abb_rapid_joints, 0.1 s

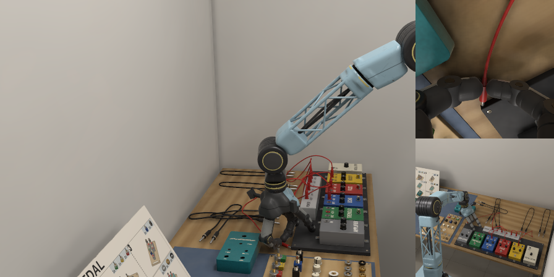R joints -27 27 -11 106 -1 51 129, 650 162 10, -4 -11 -99, -37 -92 12, 3, tips 0 -15 158, 30 111 168, 0 12 160, -30 110 168. Torso joints 319. Base. Camera 241 1500 722, 41 -87 -27, -91 -41 -5
MoveAbsJ [-26.6,27.0,-11.1,106.2,-0.8,51.1,128.6], vmax, fine, tool0;
g_MoveTo 3.0;
Set_thumb [0.0,-14.5,157.5];
Set_index [30.3,111.4,167.9];
Set_middle [0.0,11.7,159.6];
Set_ring [-30.3,110.3,167.9];
Set_torso [319.4];
Set_base [0.0,0.0,0.0];

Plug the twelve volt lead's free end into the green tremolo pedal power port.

MoveAbsJ [-26.7,26.2,-11.2,105.8,-0.8,52.3,128.5], vmax, fine, tool0;
g_MoveTo 0.0;
Set_thumb [0.0,-11.5,155.9];
Set_index [30.3,105.4,171.7];
Set_middle [0.0,7.2,157.1];
Set_ring [-30.3,102.3,172.9];
